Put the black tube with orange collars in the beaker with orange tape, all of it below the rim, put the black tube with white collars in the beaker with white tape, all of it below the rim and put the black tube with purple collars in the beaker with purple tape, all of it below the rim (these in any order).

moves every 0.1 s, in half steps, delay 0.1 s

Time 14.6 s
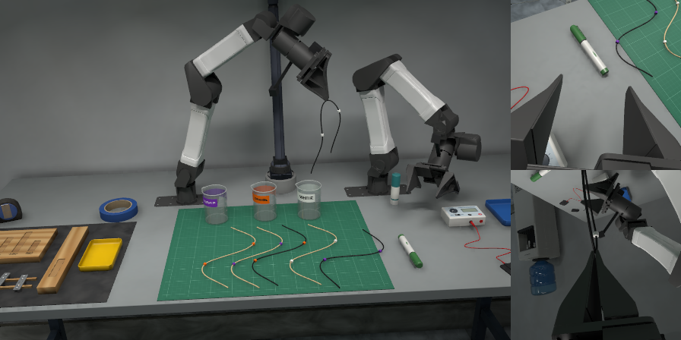C523 R541596579571566476533500595002 L602653555457560432421512560075

hold
hold
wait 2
R498506496500500504500
R493514491501500506500
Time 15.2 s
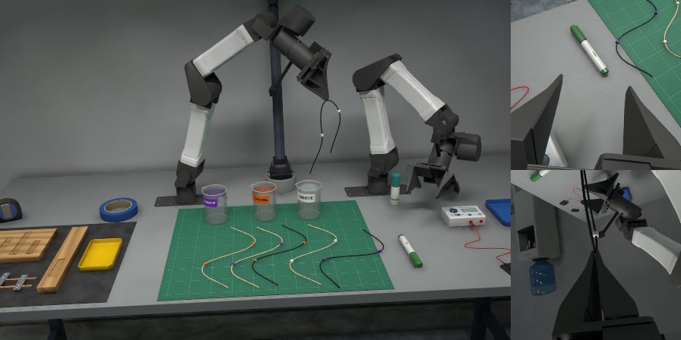C523 R540596579571566476533500595002 L602653555457560432421512560075

R489520491503498508500
R487526489503500512500
R489532491503500514500
R493538495506500518500
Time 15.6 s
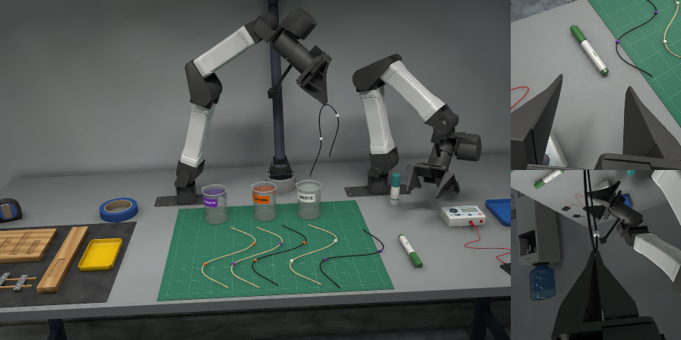C523 R539600578567571477532500595002 L602653555457560432421512560075

R494542499508500517500
R490544499508500517500
R484544502506500518500
R480544504506500518500
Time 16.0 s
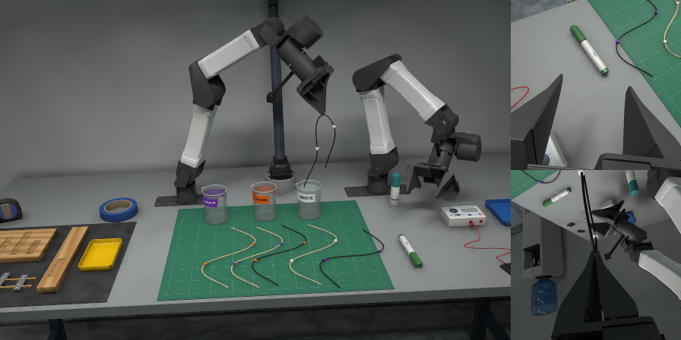C523 R537607577559578480532500595002 L602653555457560432421512560075

R475542506506500518500
R471538507508500515500
R470534505506500516500
R472532505506500516500
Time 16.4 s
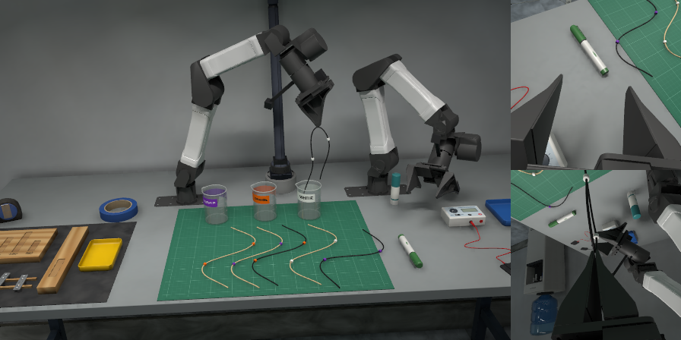C523 R533615578550585483532500595002 L602653555457560432421512560075

R474534503505500514500
R476536504505500512500
R482538504503500510500
R492540503503500506500
